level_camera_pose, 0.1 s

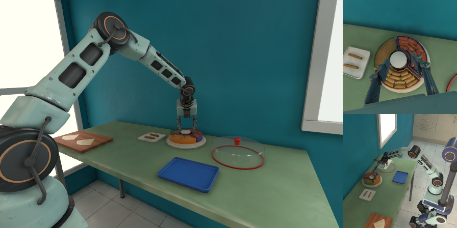R 76 262 853, 5 81 58, 100 0 -7, 65. Base. Camera 359, -1 22 98, 100 5 0
R519565463505581558600500493065 B500500500

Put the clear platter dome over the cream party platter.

R526560455512582556598500480065
